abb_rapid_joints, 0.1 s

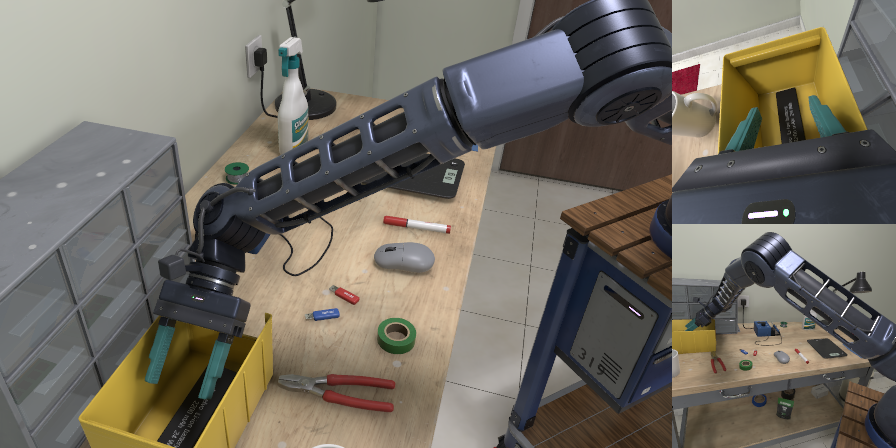R joints -8 60 -37 76 -82 -63 -112, 1117 -147 104, 56 54 -63, 70 -72 0, 67. Camera 1182 390 737, -38 -71 -60, -89 46 2
MoveAbsJ [-8.5,59.8,-36.9,76.3,-81.9,-62.9,-112.3], vmax, fine, tool0;
g_MoveTo 67.0;

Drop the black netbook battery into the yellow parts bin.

MoveAbsJ [-8.9,55.6,-38.8,78.2,-83.6,-65.1,-110.8], vmax, fine, tool0;
g_MoveTo 107.0;
